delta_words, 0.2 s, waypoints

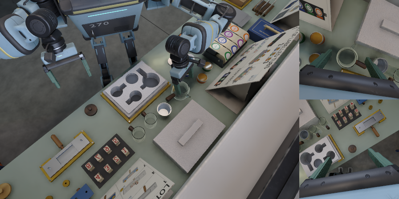R -282 581 369, 18 91 -37, -90 0 -44, 110. L 170 710 427, 29 93 -22, -59 -1 -81, 100. Base. Camera 818, 1 90 44, 100 -1 0

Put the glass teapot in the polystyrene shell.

R right 0 L left 2 down 12 away 2 tipaway 0 close 4 B500500500
